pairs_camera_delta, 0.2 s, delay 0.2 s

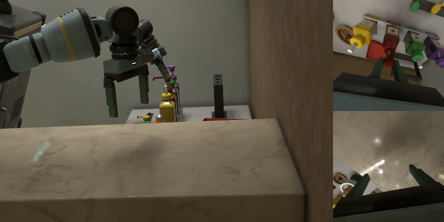R -91 -14 1265, 7 95 30, -57 28 -77, 110. L 0 -142 2072, 48 85 22, 7 -29 96, 29. Base. Camera 705, -7 -95 -29

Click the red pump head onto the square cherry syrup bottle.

R: position x=+0 y=+0 z=+0 | L: position x=+2 y=+4 z=+4 rotation rx=+0.4 ry=-0.3 rz=+0.6 grip=-9 | base forward=+0 left=+0 turn_left=+0.0
